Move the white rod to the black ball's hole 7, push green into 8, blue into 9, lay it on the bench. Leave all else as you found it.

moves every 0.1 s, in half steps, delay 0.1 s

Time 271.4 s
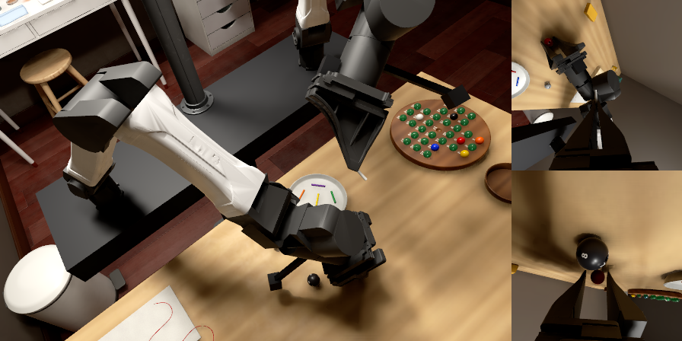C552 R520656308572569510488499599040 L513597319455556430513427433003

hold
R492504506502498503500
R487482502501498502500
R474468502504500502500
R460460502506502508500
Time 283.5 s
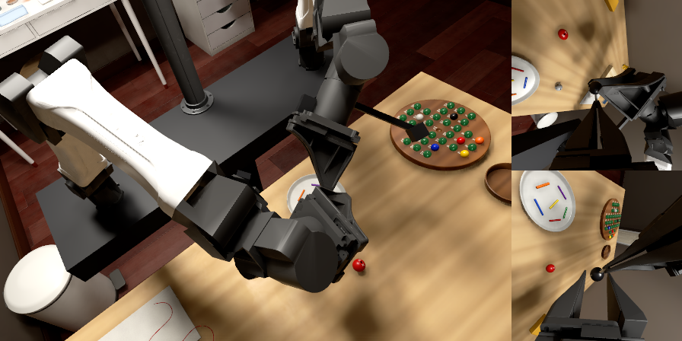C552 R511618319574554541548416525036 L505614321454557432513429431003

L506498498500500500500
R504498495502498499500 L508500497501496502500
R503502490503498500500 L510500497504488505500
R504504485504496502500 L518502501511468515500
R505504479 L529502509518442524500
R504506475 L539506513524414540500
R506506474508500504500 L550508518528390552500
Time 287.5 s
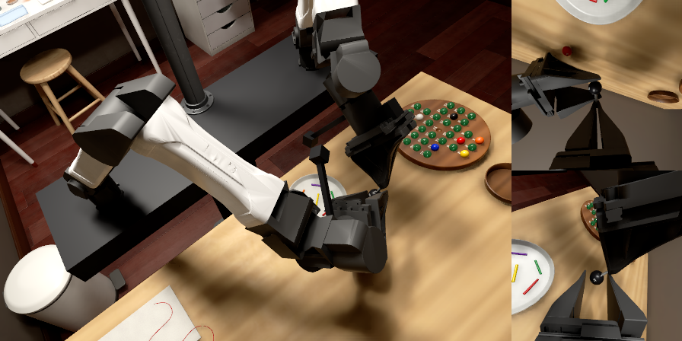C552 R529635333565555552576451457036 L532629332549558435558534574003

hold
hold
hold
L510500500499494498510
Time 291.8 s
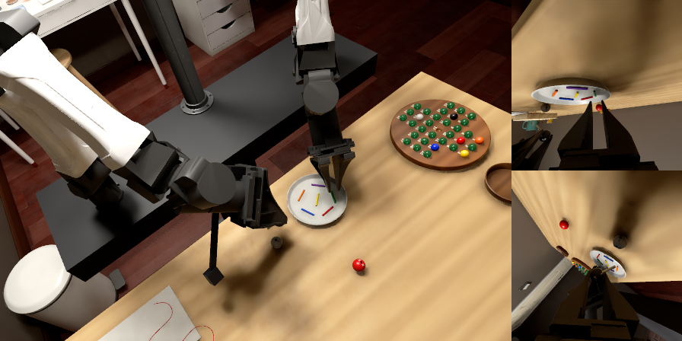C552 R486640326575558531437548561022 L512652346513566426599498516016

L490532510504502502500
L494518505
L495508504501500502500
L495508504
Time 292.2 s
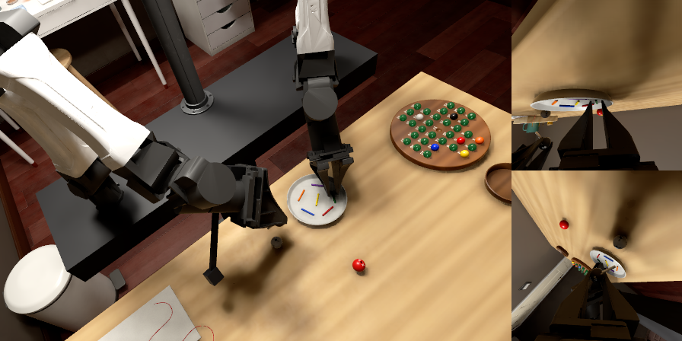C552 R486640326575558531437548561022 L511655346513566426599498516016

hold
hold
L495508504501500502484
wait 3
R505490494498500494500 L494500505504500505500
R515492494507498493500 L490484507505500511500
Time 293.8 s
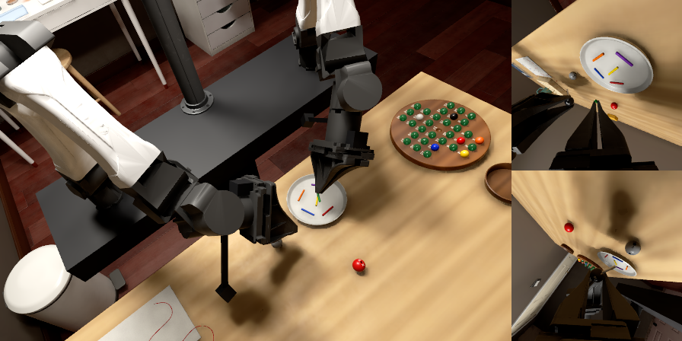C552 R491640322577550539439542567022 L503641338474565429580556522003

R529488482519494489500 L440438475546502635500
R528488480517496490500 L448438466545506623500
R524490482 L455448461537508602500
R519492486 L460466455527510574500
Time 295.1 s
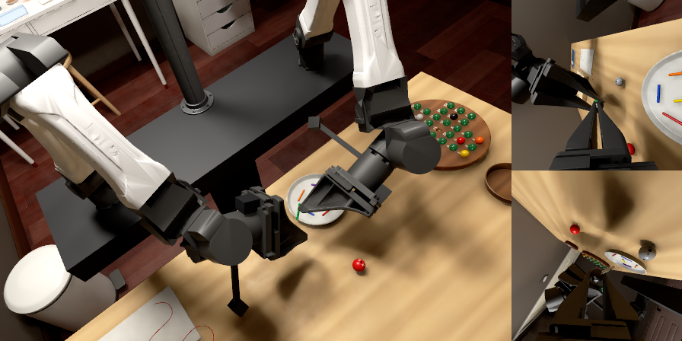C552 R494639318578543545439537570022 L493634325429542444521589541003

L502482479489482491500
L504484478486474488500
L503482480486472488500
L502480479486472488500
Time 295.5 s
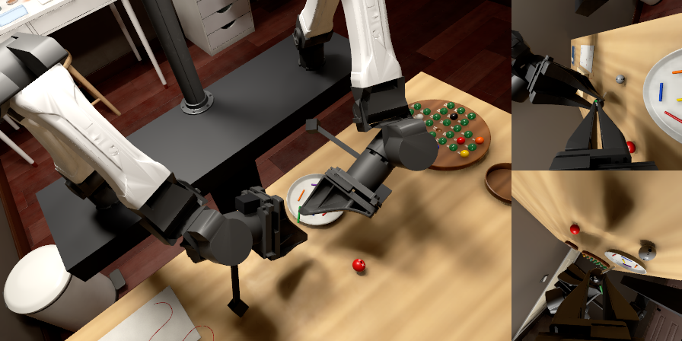C552 R494639318578543545439537570022 L494635325434543439520589541003

L501482482
L496486491493486493500
L495490496496492495500
hold
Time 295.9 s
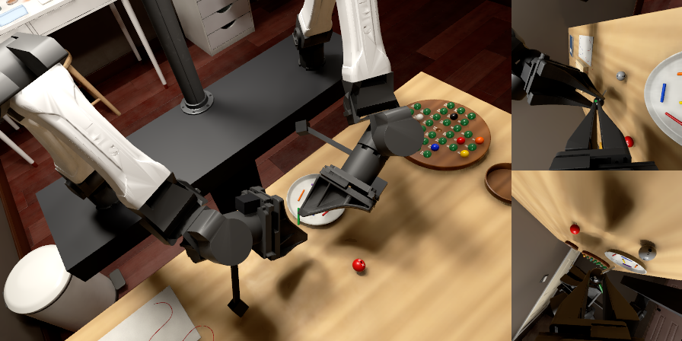C552 R494639318578543545439537570022 L493635323441544432520589540003

hold
hold
R506490505506496495500 L497488500497498500500
R505486514510492493500 L499492498
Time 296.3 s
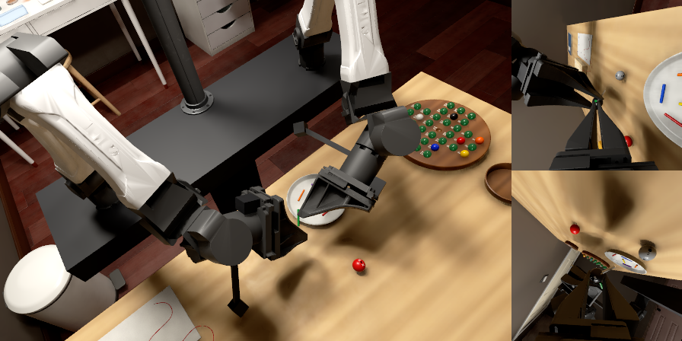C552 R494639318578543546439537570022 L493635323442545432520589541003

R503486515 L499494498497500500500
R503488510508494494500
R504490505
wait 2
R505482524510490493500 L510504483503490493500
R507472547515480489500 L522514469505480486500
R506458572522470486500 L535522453503472480500
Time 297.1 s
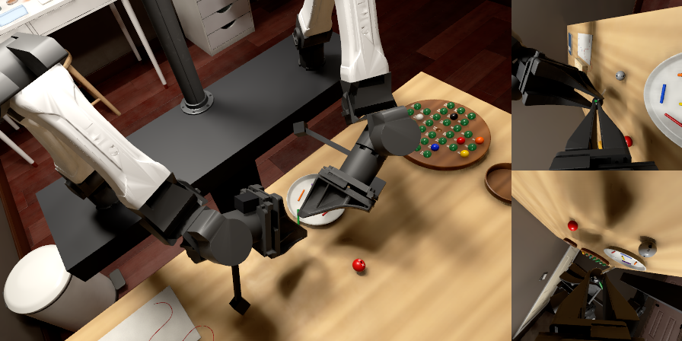C552 R494639320577541548438535570022 L493635323442545432520589541003

R503446596529460482500 L547528439502466476500
R499432622536450479500 L559530428497462472500
R495418647544440475500 L570530419493458466500
R490408663552432472500 L580530412489454464500
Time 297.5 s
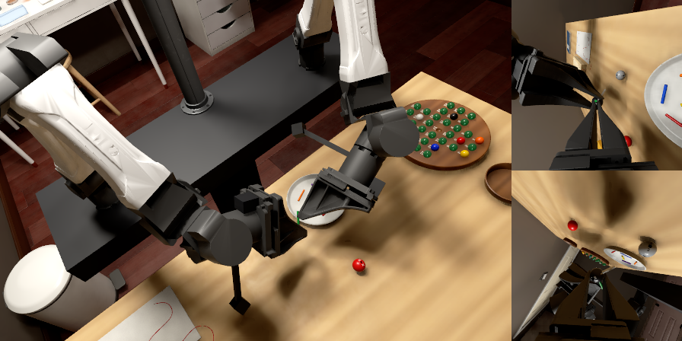C552 R494638320577540549437535569022 L494636322444547432520588543003

R484402672553428471500 L586528411486450461500
R484400672555428470500 L587526412
R485406664552432472500 L582522416486454463500
R493432616536452479500 L557516436490466473500
R502460560518474487500 L529508462494482485500
R501484509504494495500 L508500484499494496500
R501504467491510501500 L491494501502504503500
R501506460490514503500 L489494505504506505500
R500506463 L489494505
R501502477494508502500 L496496498501502502500
R503496490497502500500 L501498494502498499500
R503496493 L501498492
hold
R503496493
hold
L501498492500498497510
hold
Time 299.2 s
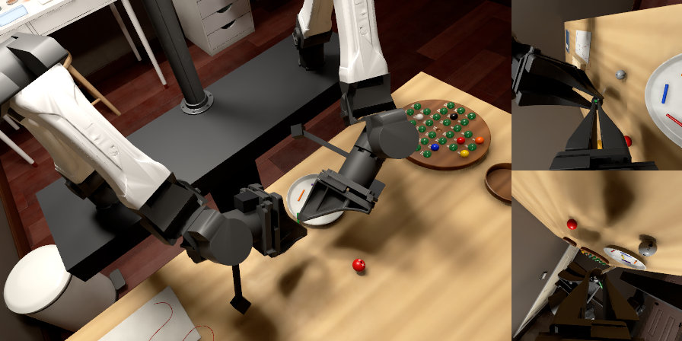C552 R494638320577540549438535570022 L493636322443547432520588544003

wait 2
L503496493
R503498493 L508494497500500500500
R501500494501502502500 L514494499498502501500
R497504500513506511500 L520494500501504502500
R492508503528512524500 L524498502
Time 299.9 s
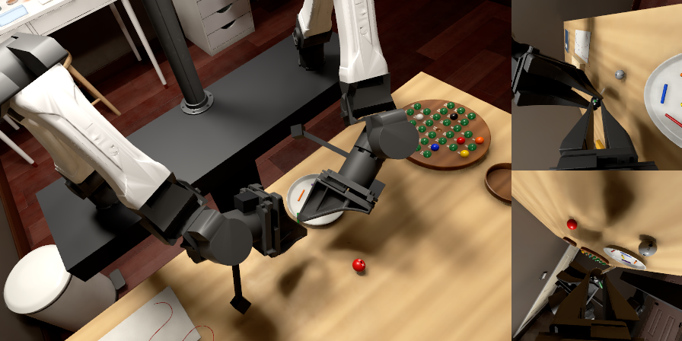C552 R494638320577540549438535570022 L494636322444547432520587544013

R485506513553520543500 L531502502504502502500
R482496520576530561500 L532510506509500499500
R484486522596540578500 L533520518515492489500
R486476522611546588500 L530526528522482479500
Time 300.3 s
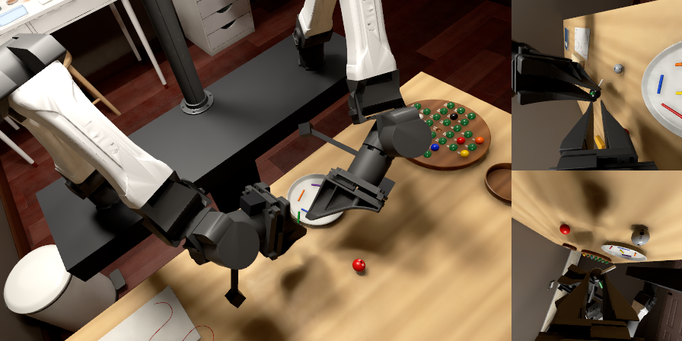C552 R494638320575543550440513579022 L498636322445548432520587545013

R492466520615550594500 L522536541531474465500
R497462520614552595500 L516542555538470453500
R498460521611552595500 L511544563540468446500
R499458523609552596500 L508550566542468445500
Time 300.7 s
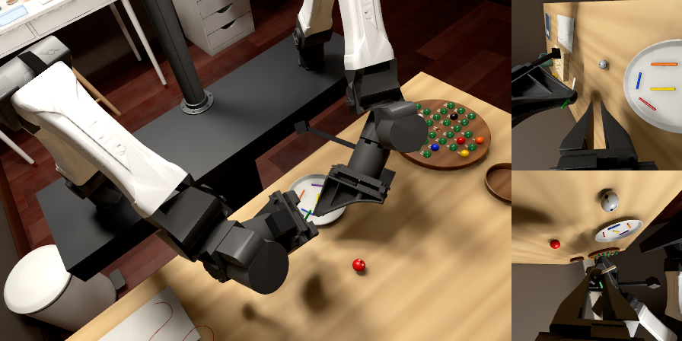C552 R497632320571545554464458583022 L500640327458563434525578558013

R501458522608552595500 L512554568541468441500
R506456518607552596500 L521550564540468439500
R508456514605554597500 L525532548532470435500
R509454513602552599500 L525516531523474434500
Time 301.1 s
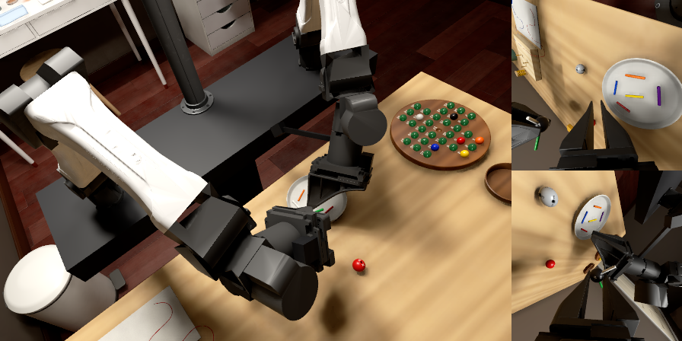C552 R499626321566547559505420560022 L499646334482580443536559572013

R511454515599552599500 L526516526521478430500
R511454515597552600500 L526520523523480429500
R512456521596552601500 L527514517519484427500
R516458525595550604500 L526514516519486427500
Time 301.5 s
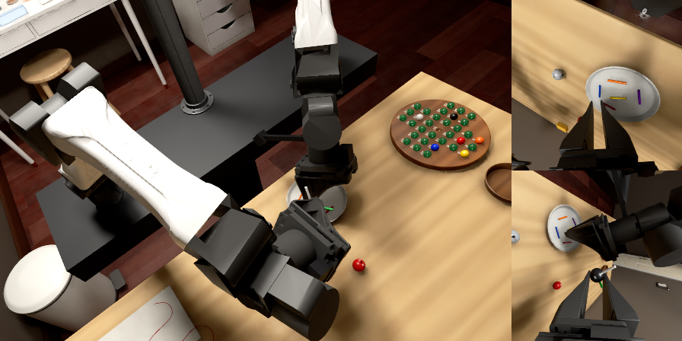C552 R502620322560549563549415519022 L499649339510587451546539580013

R519458526594550605500 L526516518518488425500
R521460522590550607500 L524512520515490425503
R521460522588550607500 L522502514510492426500
R519460523584548605500 L519492506506496426500
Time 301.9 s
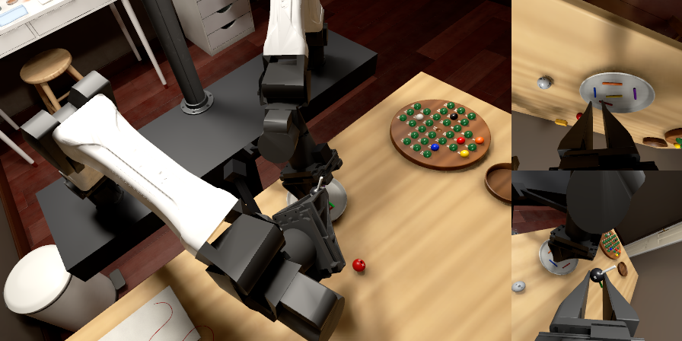C552 R504614324552549570583451473022 L498651340541581458554516583016

R518450524574544595500 L514488495502498432500
R516440523562538579500 L506490491501500440500
R513440518541526549500 L499496488499500458500
R512442513522514521500 L495502489498500474500
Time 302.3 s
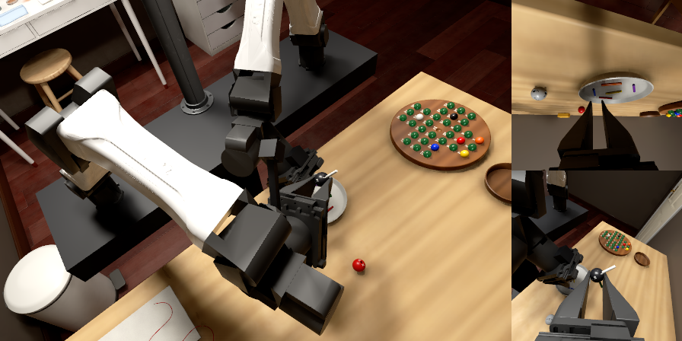C552 R506610327546548574587492451022 L497650339558569457557502582016

R509448509510506503500 L497502492499500486500
hold
hold
R504456505
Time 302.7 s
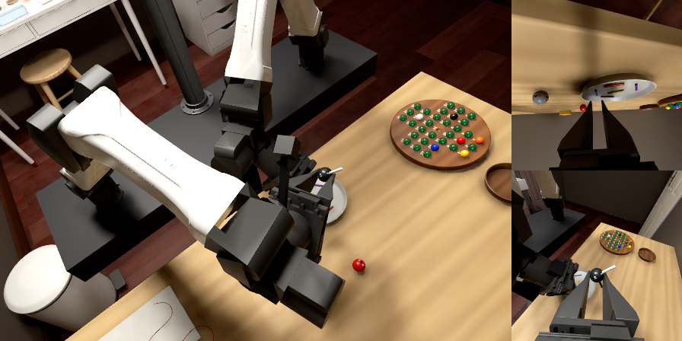C552 R507608327546547575585502447022 L496650338562565457558499582016

hold
L499504496
L499516498
L501530502
L501540502500502497500
L501546504
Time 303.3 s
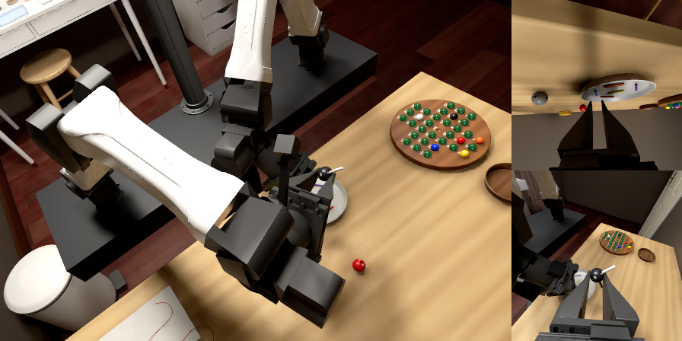C552 R507608327546547575585502447022 L497651338563565457558498582016

L503544510504504495500
L504536512
L502520506503502498500
L502512503502500499500
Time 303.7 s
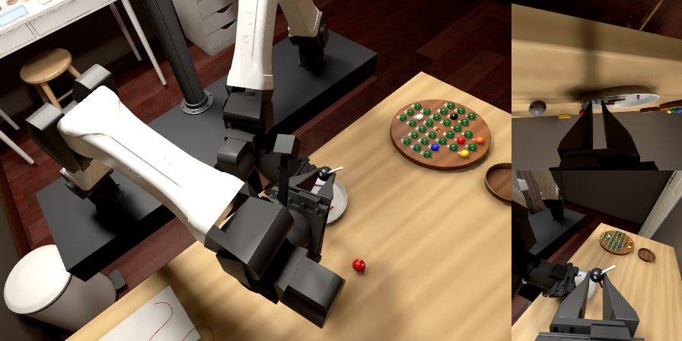C552 R507608327546547575585502447022 L497654338563564456558499581016

L501510504
hold
L501510504
hold
L501510504503500498484
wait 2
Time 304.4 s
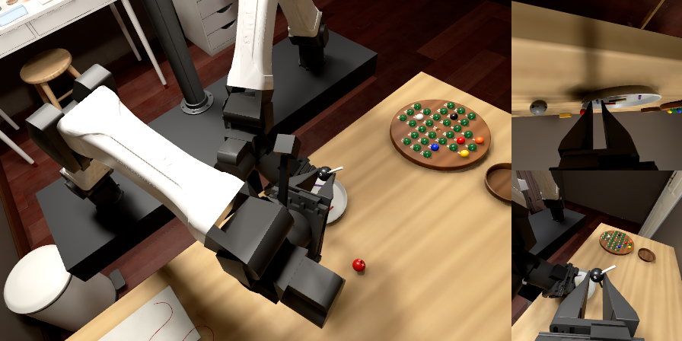C552 R507608327546547575585502447022 L497654338563564456558499581003

hold
R504462505 L501504504
R507474510497500490500 L500480500503504498500
R510488517498500487500 L500450500505510496500
R511500529497500485500 L499428513512528489500
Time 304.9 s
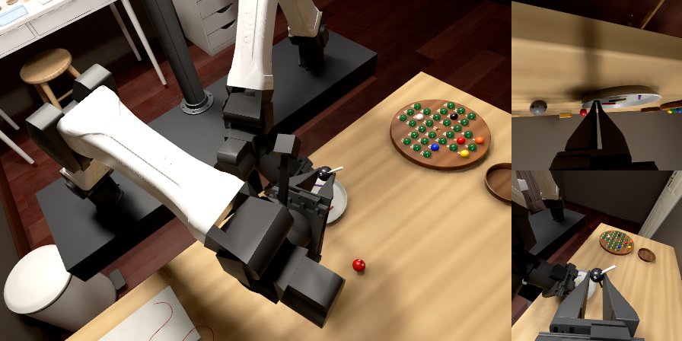C552 R507608327546547575585502447022 L497654338563564456558499581003

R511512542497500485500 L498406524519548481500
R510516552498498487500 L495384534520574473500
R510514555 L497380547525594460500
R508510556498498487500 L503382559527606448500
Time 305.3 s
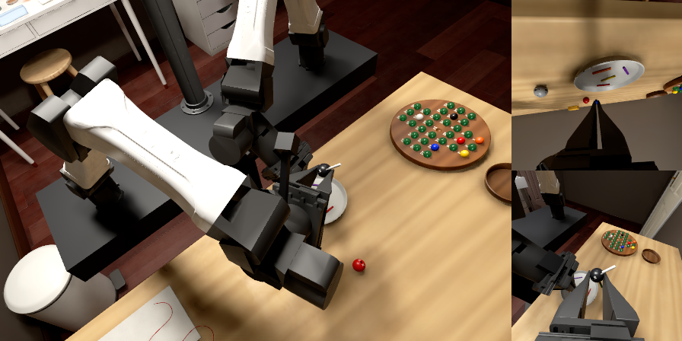C552 R507613333546547575585501448022 L498642341559562449571489569003

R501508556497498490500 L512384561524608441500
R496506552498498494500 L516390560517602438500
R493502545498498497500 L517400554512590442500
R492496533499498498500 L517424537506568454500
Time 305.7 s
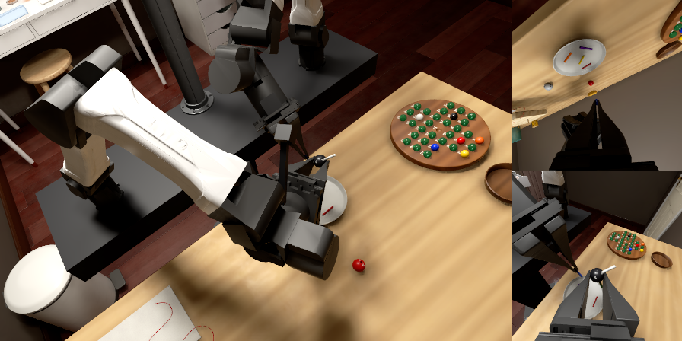C552 R506618342544547577586501450022 L500625352546555430589465530003

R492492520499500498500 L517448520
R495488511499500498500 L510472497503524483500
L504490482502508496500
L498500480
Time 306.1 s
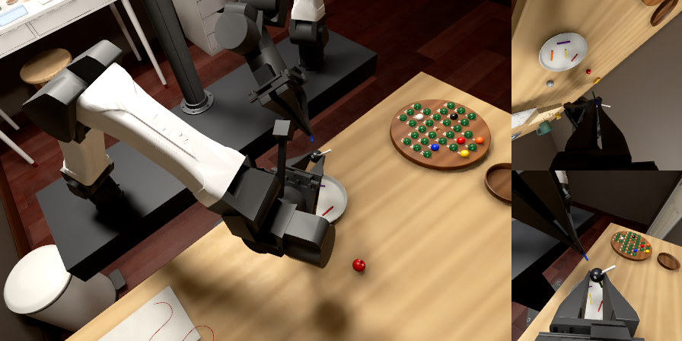C552 R505619345543547577587503450022 L503617356538550422587451511003

L499500481
R498484504 L494496482498500504500
hold
R497486507495498496500 L495492489496498505500
R498496521491492494500 L496502501495490514500
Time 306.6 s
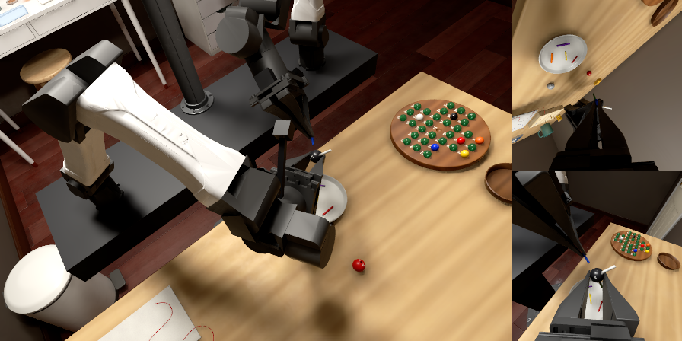C552 R505619345543547577587503450022 L503618355539551423586451511003

R497506537487486492500 L496514515495482521500
R498506538 L497516517497482520500
R498504528 L499512516499486513500
L504508512502492506500
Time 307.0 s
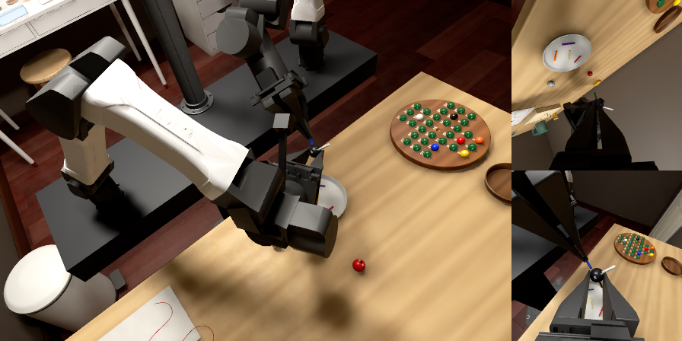C552 R504620349540548578589500455022 L502619356539552424589457516003

hold
hold
hold
R497502492490498493500 L500500503496494505500
R495504484486496488500 L496500501494492509500
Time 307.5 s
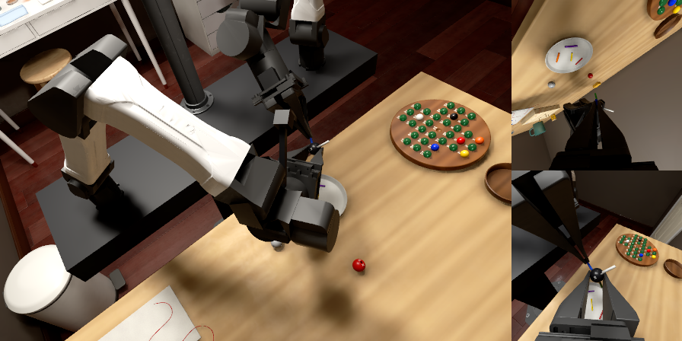C552 R504620350539549578590499456022 L502620356539553425589459518003

R495504484 L496500501494492509500
hold
R499500488494500495500
hold
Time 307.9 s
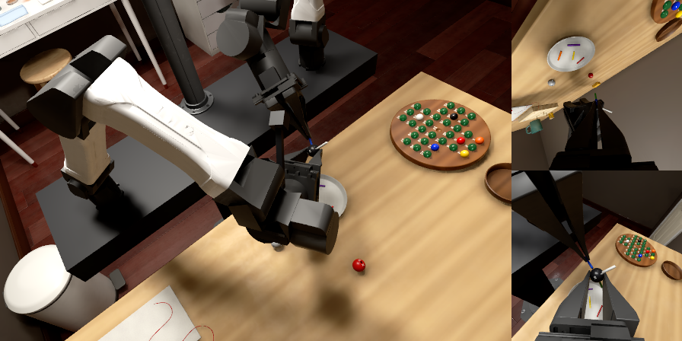C552 R504621349540550577590494457022 L502620356539553425590462520003

hold
R502498506496498498500 L503496500500500497500
R501498514499496498500 L503496500501502494500
R502498516
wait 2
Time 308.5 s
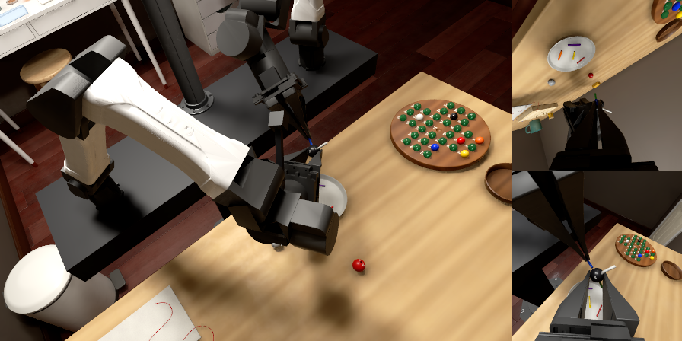C552 R504621350539550577590494458022 L502620356539553425590462520003

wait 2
R495498516501496502500 L499478478490494503500
R487498529505492504500 L495460459479488508500
R480498547509488509500 L492434434466484515500
R471498563512484513500 L485410412452484520500
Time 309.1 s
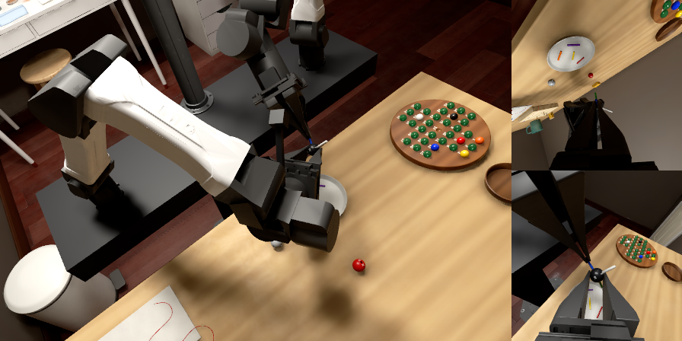C552 R504621350539550578591494458022 L502620356540553425590462520003

R463500579516480515500 L481382395439486525500
R457502593520476520500 L477356380422486529500
R450502605521474522500 L474336376413486533500
R447504610522472524500 L472322372407486535500
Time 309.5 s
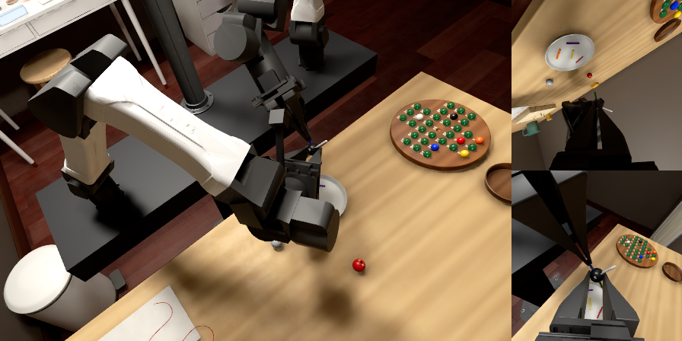C552 R503621351537549578591495459022 L502619354542553426589462523003

R447504610 L472320372405486537500
R450504605 L472330380411488535500
R465504575515482517500 L475378407434492525500
R484502539507492507500 L480434442463496514500
R498498504500500500500 L489478478489498505500
R509494479495506494500 L497510510509502499500
R510494473494506492500 L500518517512502496500
R508494477 L501516514
R505494486496504495500 L502508506507500500500
R503496498498500497500 L500500497501498502500
R502496499 L499498496
hold
R502496499
hold
L498498497501500502510
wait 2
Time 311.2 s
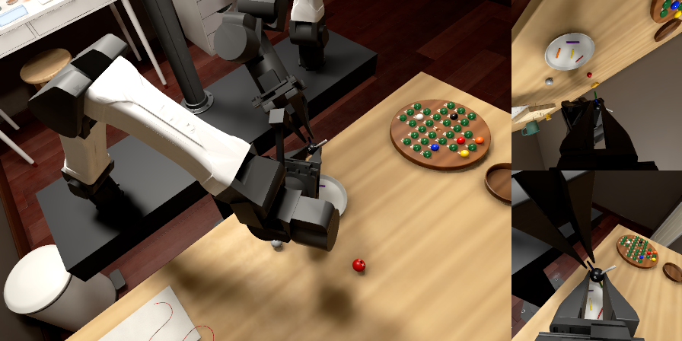C552 R504621350539549578591495458022 L502620355541553426590461522013

hold
L496496495
L493492497498500501500
R498498497494498495500 L492484499
R490502490483494490500 L490476500497498500500
R478510479465488483500 L493466500496496501500
R461530467441474473500 L493462500
R442548451416460462500 L496462501
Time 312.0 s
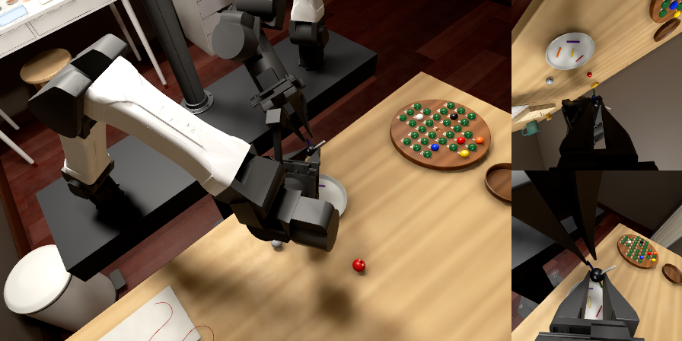C552 R503622349539552576591489461022 L501618355541553426590462522013

R433556435393446454500 L497464502
R428560421378434448500 L495462504496498498500
R427562420372424452500 L496462505
R428562418372416460500 L497460507
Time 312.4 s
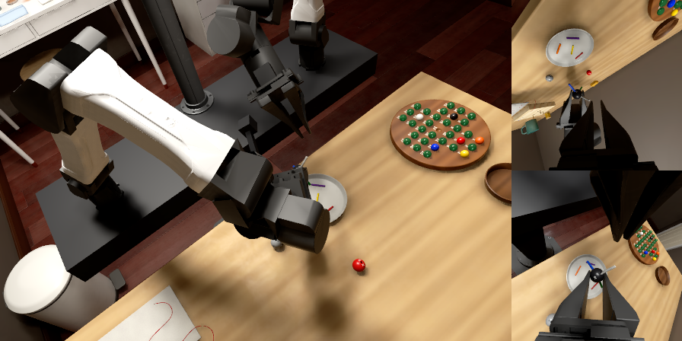C552 R495629342537573557591460491022 L500616355542553426589462523013

R432562413373412468500 L502458513499498498500
R436558408375410477500 L507454520500498497500
R439550409377408488500 L514450527
R442540406380406495500 L522448534503500498500
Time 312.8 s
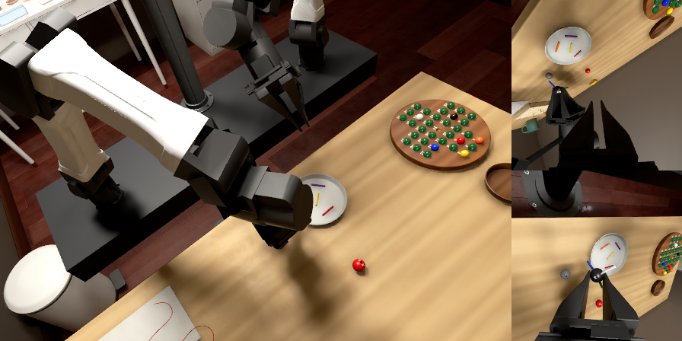C552 R485637334534591525578458547022 L500612356542554427589461522013

R445530404382406504500 L525446534
R447522403385406512500 L525446531503502500500
R447516407386406521500 L524448527503504500500
R448512412391406530500 L529450526
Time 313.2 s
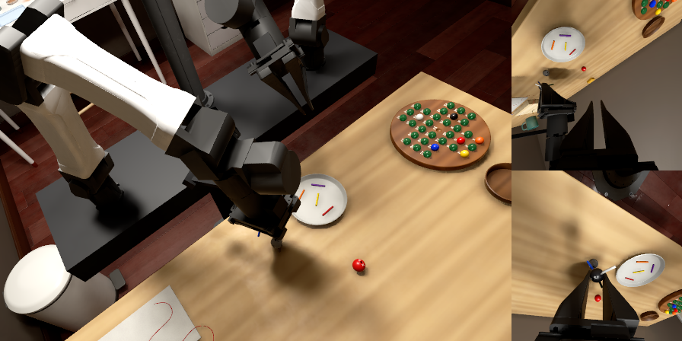C552 R476643325529596492548493587022 L503606360542554427589461522013

R450518420398410540500 L529450526
R451524429405416547500 L526450523503504500500
R458528442421428545500 L521452519500504500500
R465534459437444539500 L519456513498502501500
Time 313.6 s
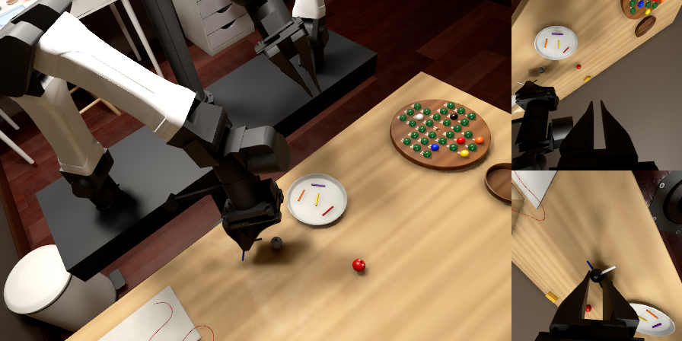C552 R467649317521589459501541591022 L508599364542554427589461522013

R474540474458464528500 L513466508497502502500
R480544490479482518500 L510474503
R486534498490494510500
R490522500496500505500 L502486499
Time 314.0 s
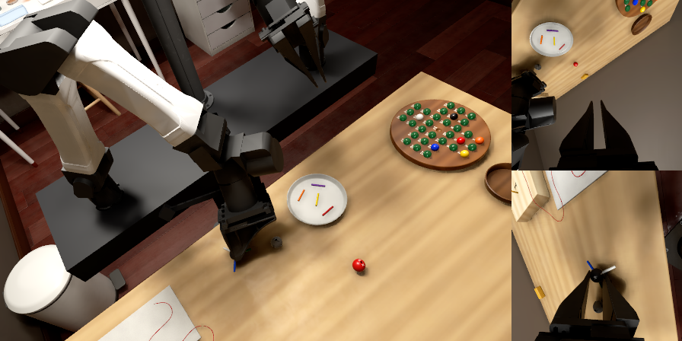C552 R462655315516585450482552583022 L509596365542553426589461523013

R496512501498500501500 L500492500
R498504501499500498500 L500496500500500500500
R500504500
hold
R500502500
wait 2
R498508501
R498514501498500501500
R496516501
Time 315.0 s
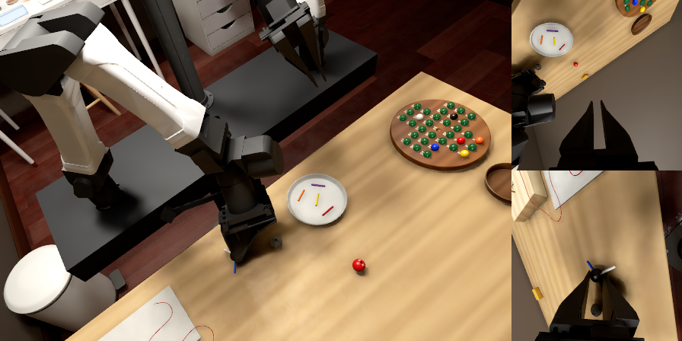C552 R463656315517585450482552583022 L509596365541553426589461522013

hold
R496512501
R499504498498502501500
R502502499
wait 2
R502502499499500498510
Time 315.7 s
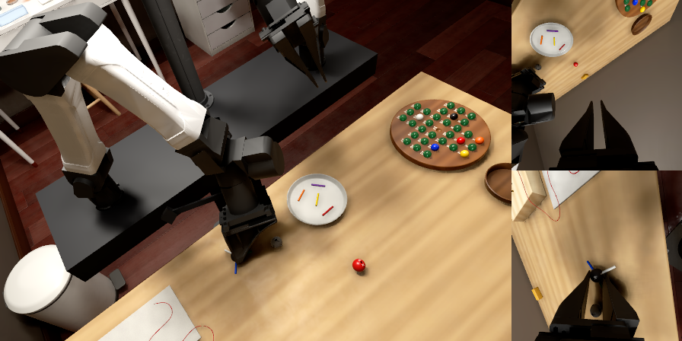C552 R463656315517585450483552583022 L509596365541553426589461522013

R502502499499500498507
R501504502500500500500
hold
R497498507503502500500
R494478509500504500500
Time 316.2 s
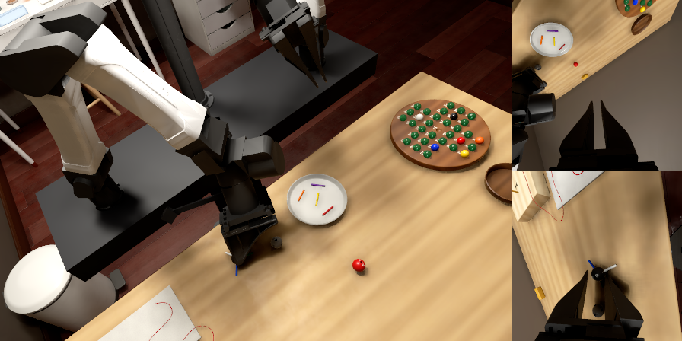C552 R463656314517584448483554582029 L509596365541553426589461522013

R488460514500504503500
R479442522499504506500
R476418528497504507511
R468400531499504508500
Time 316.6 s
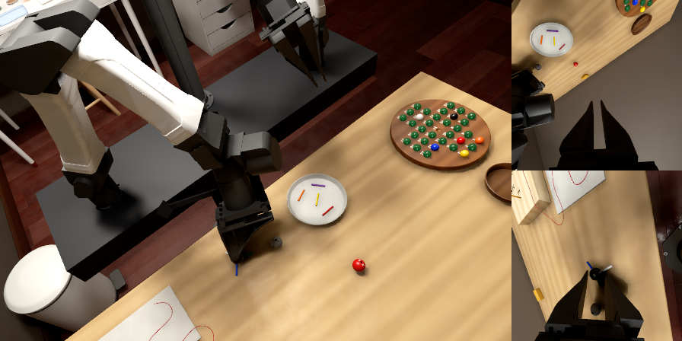C552 R460653316514585449482553583030 L509596365541553426589461522013

R463388534
R465384533496504505500
R480394530494502499500
R504418522496502491500
